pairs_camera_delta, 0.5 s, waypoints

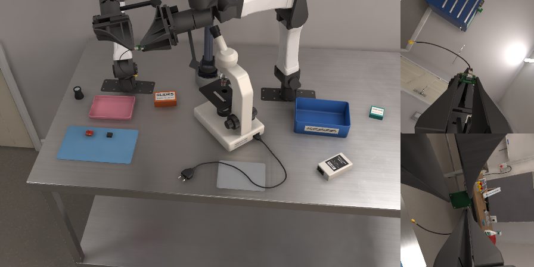R -185 -236 1256, 18 90 -39, -7 -38 -92, 3. L -148 -236 1257, -96 27 -2, -8 -37 -93, 24. Camera 1176, -2 -67 -74

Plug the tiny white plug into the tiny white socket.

R: position x=+1 y=+0 z=+1 rotation rx=+0.2 ry=-0.5 rz=-0.4 grip=-2 | L: position x=-1 y=+0 z=+1 rotation rx=+0.1 ry=+0.3 rz=+0.1 grip=-10
